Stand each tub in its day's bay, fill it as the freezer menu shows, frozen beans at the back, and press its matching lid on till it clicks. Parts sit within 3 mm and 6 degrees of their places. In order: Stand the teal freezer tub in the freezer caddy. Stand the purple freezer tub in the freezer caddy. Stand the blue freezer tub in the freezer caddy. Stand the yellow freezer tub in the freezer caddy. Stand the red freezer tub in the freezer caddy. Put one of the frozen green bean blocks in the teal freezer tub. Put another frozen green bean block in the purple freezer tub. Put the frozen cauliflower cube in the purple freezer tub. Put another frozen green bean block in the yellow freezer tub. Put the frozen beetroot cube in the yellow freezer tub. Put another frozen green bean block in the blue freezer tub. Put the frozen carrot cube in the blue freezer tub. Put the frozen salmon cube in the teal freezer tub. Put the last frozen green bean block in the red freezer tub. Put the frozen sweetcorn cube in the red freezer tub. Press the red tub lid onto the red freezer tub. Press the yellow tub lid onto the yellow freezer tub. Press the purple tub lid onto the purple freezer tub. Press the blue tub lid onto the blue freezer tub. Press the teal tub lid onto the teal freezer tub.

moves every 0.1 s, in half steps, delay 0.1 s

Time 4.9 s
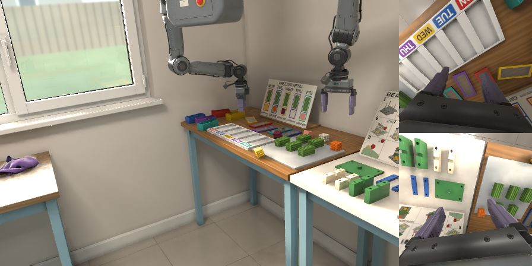C518 R630594569500600500426500567094e627453543 L551620715500600500534500594072e471546690

L441508536500570500500
L441506536500570502500e464486553
L441506536500570502500e460482562
L442506538500570500500
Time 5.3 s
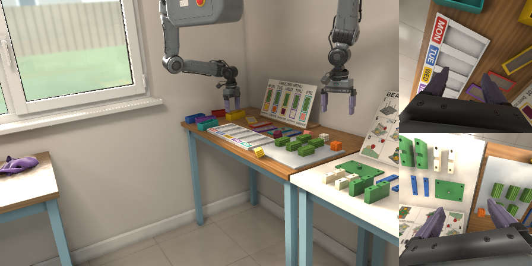C518 R630594569500600500426500567094e627453543 L536622724500600500583500556072e460543703

L441506534500570500500
L441504536500570500500
L443504536498570500500
L441506536498570500500
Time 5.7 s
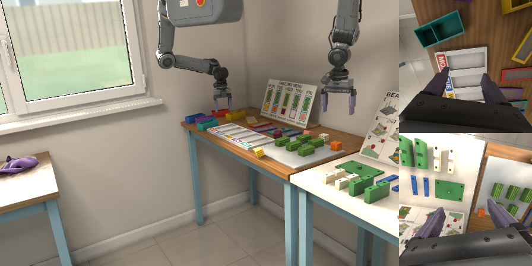C518 R630594569500600500426500567094e627453543 L524623731500600500599500512072e452538714

L441508536500570500500e456462542
L441512536500572500500
L443518534500572500500
L443530536500568500500
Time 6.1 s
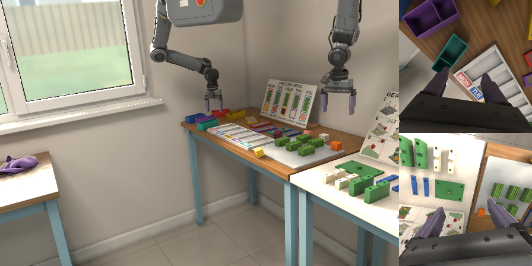C518 R630594569500600500426500567094e627453543 L511626739500600500591500458072e443529724

L447542531500562500500
L465546520500544500500
L484542511500522500500
L495526505500508498500
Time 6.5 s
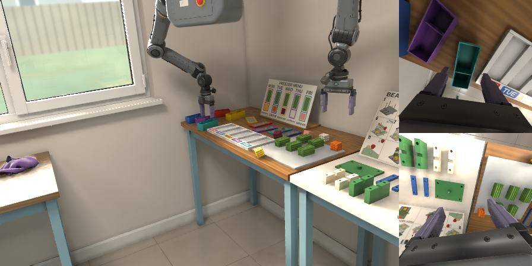C518 R630595569500600500426500567094e627453543 L501635745499600500567500426072e439524729

L498508500
hold
hold
hold
hold
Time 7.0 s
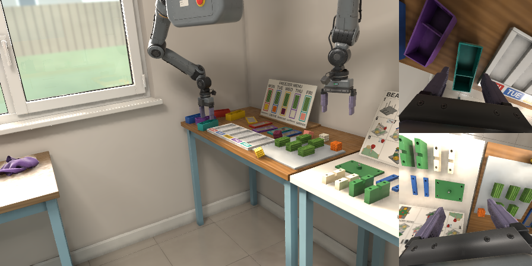C518 R630595569500600500426500567094e627453543 L501637745500600500566500425072e440524729

L502526500
L502550500500500502475
L502548498
L502534500
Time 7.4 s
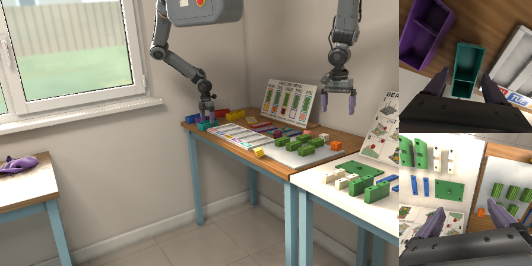C518 R630594569500600500426500567094e627453543 L501644745500600500566500425072e443526728

L498518502
L500504500
hold
hold
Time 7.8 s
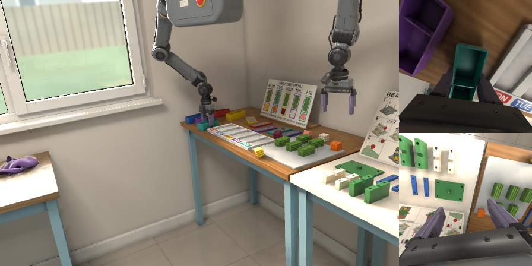C518 R630595569500600500426500567094e627453543 L501647745500600500566500425051e446528727

hold
L500500500500500500495
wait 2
L505480493
L513460482500502500500
L533454454500504500500e486500490
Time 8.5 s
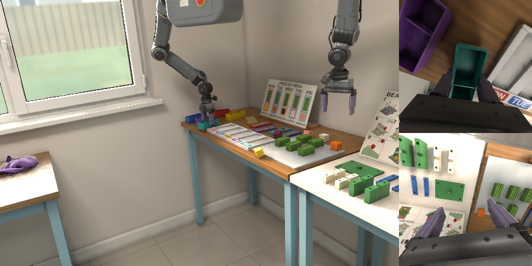C518 R630594569500600500426500567094e627453543 L502644744500600500566500425051e445528727

L556460425500506500500
L567476405500508502500
L571490403500508502500
L571498403502506502500
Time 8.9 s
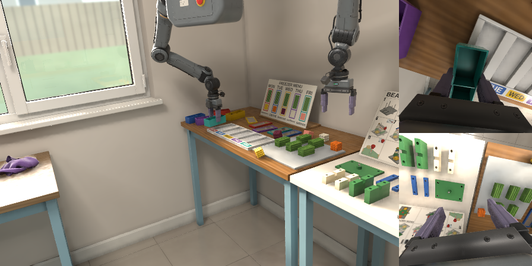C518 R630595569500600500426500567094e627453543 L514637727499600501562501421051e445530724

L571500403502506502500
L570500401500508502500e553536456
L571500403500508502500
L569500403500508502500
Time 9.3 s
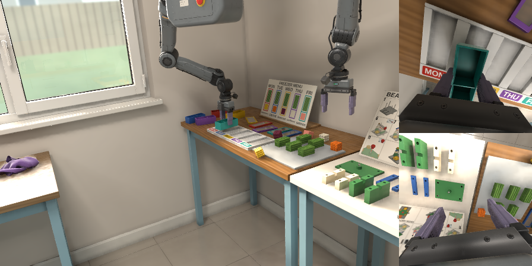C518 R630595569500600500426500567094e627453543 L530637705497600502558503418051e456538716

L571498403500508502500
L571500403500506500500
L571500403500506500500
L567500405500508502500
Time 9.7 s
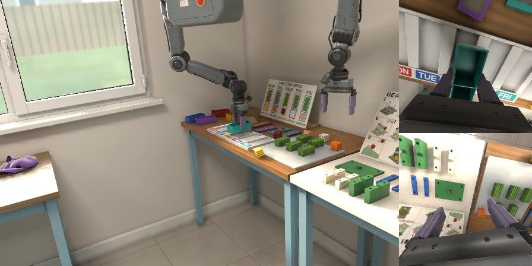C518 R630594569500600500426500567094e627453543 L546637684497600502553504415051e471543707

L567500405500508502500e578506444
L564502410500506502500e576500444
L557504419500506500500e572492449
L545510442500506500500e560488461
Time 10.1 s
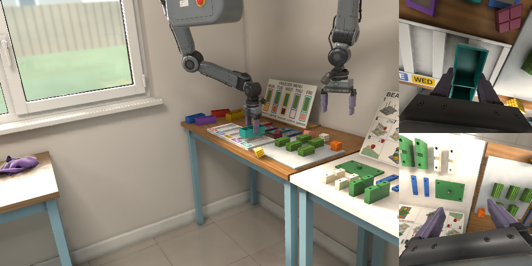C518 R630594569500600500426500567094e627453543 L560637663495600503548505413051e489544695

L530516460
L515510481
hold
hold
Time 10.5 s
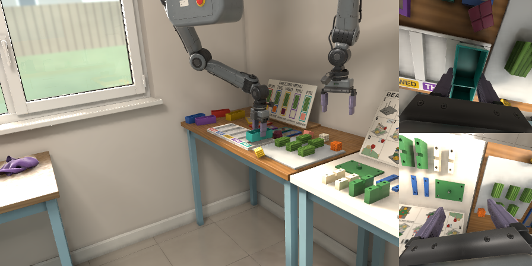C518 R630594569500600500426500567094e627453543 L566640656495600503546505412051e500542688

hold
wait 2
L500500498
hold
L500500498
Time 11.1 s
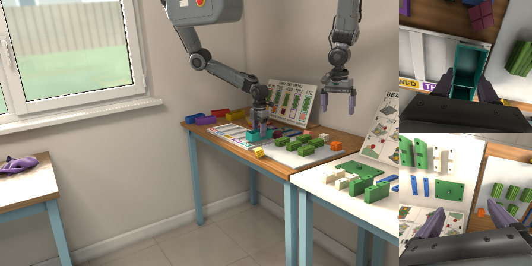C518 R630595569500600500426500567094e627453543 L566640656495600503546505412051e499542688

hold
hold
L500508500
L500514500502500500500
L500512500
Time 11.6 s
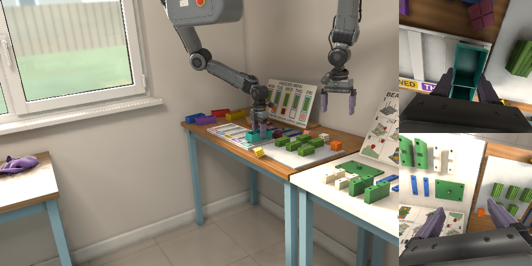C518 R630595569500600500426500567094e627453543 L566641655495600503546505412051e500542688

L500508500
L504504499
L506502499
L504506499497502496500
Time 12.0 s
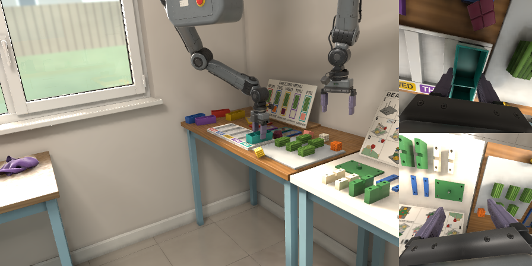C518 R630595569500600500426500567094e627453543 L566643655495600504546506412051e501541687

L500510500495502493500
L498512500495500493500
L498514500497500496515
L500510500498500498500
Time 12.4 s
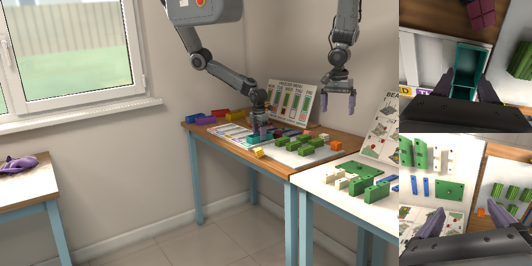C518 R630595569500600500426500567094e627453543 L566645655499600501546501411051e500541689

hold
hold
hold
hold
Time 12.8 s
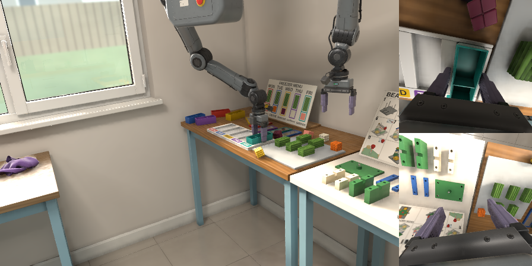C518 R630595569500600500426500567094e627453543 L566646655500600500546500411066e500541689

hold
hold
L498478502
L493456509
L476448539500502500500
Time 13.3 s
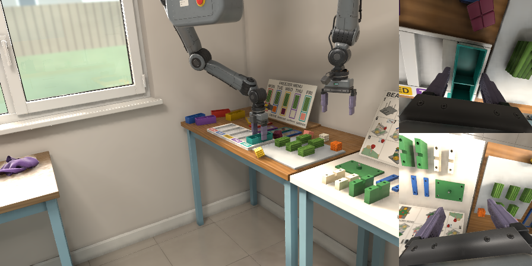C518 R630594569500600500426500567094e627453543 L566642656500600500546500411066e499542690

L457450570500504500506
L445470595500504500500e419508550
L441492603500506502500
L437500604500506502500
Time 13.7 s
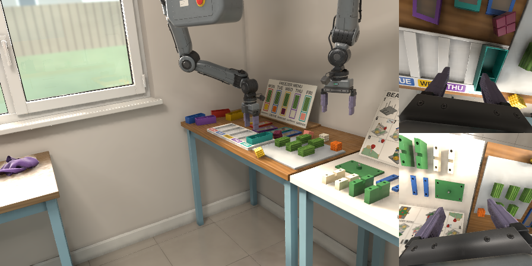C518 R630595569500600500426500567094e627453543 L557634672500600500544500410072e485544699

L437500606500506500500
L437502606500506500500
L439502606500506500500
L441500605500506500500e445476548
